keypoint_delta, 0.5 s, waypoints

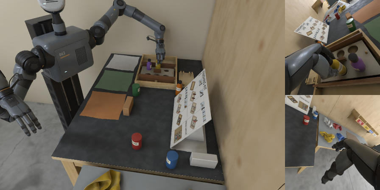R -483 612 545, 0 100 0, 78 0 -62, 96, tips 17 -13 122, 29 106 123, 6 107 125, -18 107 121. L 136 745 1315, 0 100 -4, -17 4 98, 31, tips 17 -21 123, 26 -70 125, 6 -68 125, -14 -43 56. Base. Camera 1679, 1 64 77, 100 -1 0

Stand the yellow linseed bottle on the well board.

R500500500 L499513499503499487499500515t502482496i499510497m500509497r500501501 B500500500
